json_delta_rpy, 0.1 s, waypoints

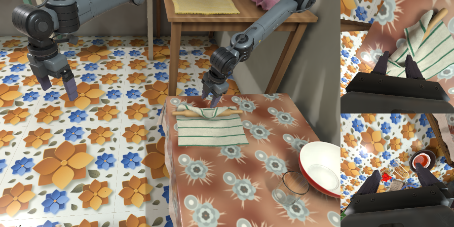R 531 -309 243, 0 0 -100, 0 100 0, 94. L 171 75 81, -12 -11 -99, 50 85 -15, 45. Base. Camera 890 206 698, -66 -27 -70, -42 91 4

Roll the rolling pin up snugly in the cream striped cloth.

{"right": {"position": {"x": 0.4, "y": 0.1, "z": 0.1}}, "left": {"position": {"x": -8.7, "y": -4.4, "z": -2.3}, "rotation": {"roll": 1.7, "pitch": -1.8, "yaw": 3.8}}}
